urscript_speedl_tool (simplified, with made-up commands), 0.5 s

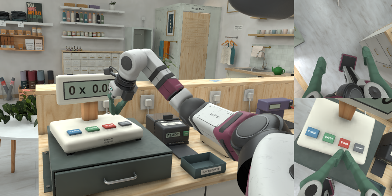R -104 247 837, -30 87 39, 80 0 61, 0. L -116 96 14, -41 90 15, -9 -20 98, 100. Camera 378, 1 23 97, 100 -4 0

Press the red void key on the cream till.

right: speedl(in_tool([0.047, 0.005, 0.070, 0.00, -0.05, 0.00]), a=5)
right: rq_move(255)
left: speedl(in_tool([0.000, 0.000, 0.000, 0.00, 0.00, 0.00]), a=5)
left: rq_move(0)
